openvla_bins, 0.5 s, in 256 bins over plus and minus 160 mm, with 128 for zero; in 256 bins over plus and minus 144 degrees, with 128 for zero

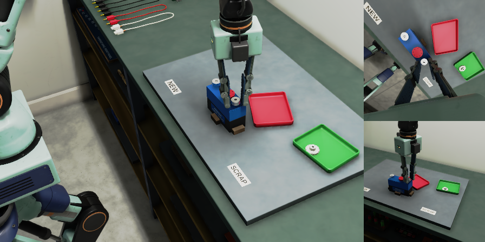R 120 -55 1010, 8 74 67, 99 -12 2, 26. Base. Camera 761, -7 -74 -67

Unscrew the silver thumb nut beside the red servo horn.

125 128 129 130 145 143 30 128 128 128
